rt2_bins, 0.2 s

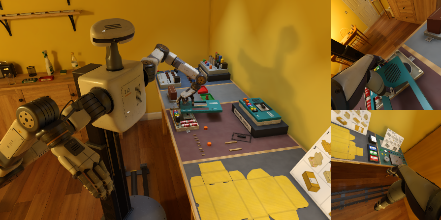R 326 -502 423, 0 0 -100, 100 0 0, 96, tips 15 -12 123, 21 106 124, 4 106 125, -13 107 122, -28 104 102. L 158 575 93, 1 0 -100, 90 43 1, 78, tips 15 -1 124, 24 -94 126, 6 -94 125, -10 -42 56, -22 -41 51. Base. Camera 731 -831 891, -41 78 -48, 90 44 -5

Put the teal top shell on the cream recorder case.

0 128 128 128 128 128 128 0 128 128 128 128 128 128 128 128 128 128 128 128 128 128 128 111 136 129 128 129 71 87 128 128 128 128 128 128 128 128 128 128 128 128 128 128 128 128 128 128
